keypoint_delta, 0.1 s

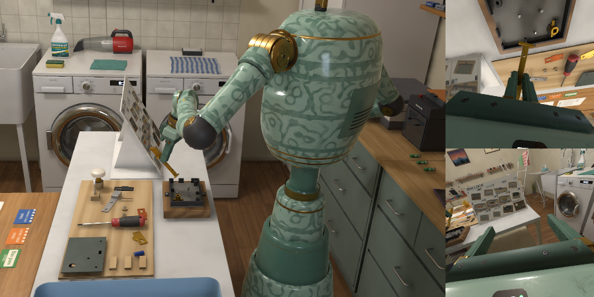R 247 714 2023, -98 14 10, 10 1 99, 110. L -145 760 1565, -30 95 -2, -27 -11 -96, 11. Base. Camera 910, 3 41 91, 100 -6 0

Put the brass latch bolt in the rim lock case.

R500500500 L501498510513502494514503468 B500500500
